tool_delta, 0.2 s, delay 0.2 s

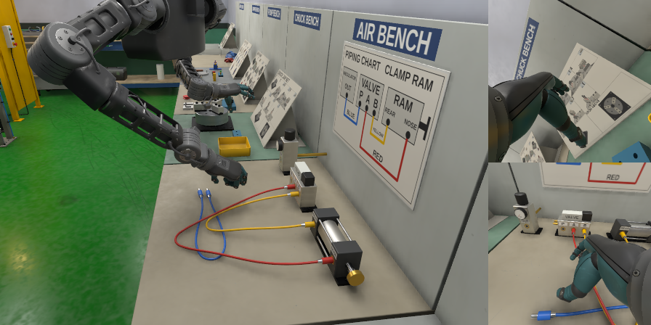R -41 520 931, 1 87 50, 100 3 -8, 47, tips 15 5 123, 15 89 124, 6 43 74, -10 41 66. L -8 423 1473, 47 71 52, -82 57 -4, 96, tips 15 12 123, 21 -106 124, 4 -106 125, -13 -107 122. Base. Camera 1445, 0 44 90, 100 -1 0

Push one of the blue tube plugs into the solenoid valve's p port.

R493487503504499489499t500501500m500500500r500500500 L500500500 B500500500
